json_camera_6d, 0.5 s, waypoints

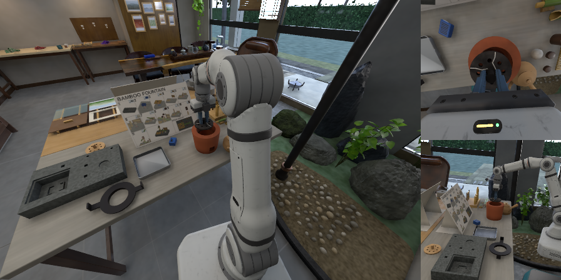R -34 -99 719, 0 73 68, 88 -33 35, 21. Base. Camera 606, 0 -73 -68
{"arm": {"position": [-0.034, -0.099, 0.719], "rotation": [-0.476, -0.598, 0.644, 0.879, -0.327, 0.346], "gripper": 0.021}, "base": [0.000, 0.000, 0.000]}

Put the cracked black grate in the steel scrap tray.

{"arm": {"position": [-0.207, -0.017, 0.687], "rotation": [-0.476, -0.598, 0.644, 0.879, -0.327, 0.346], "gripper": 0.000}, "base": [0.000, 0.000, 0.000]}
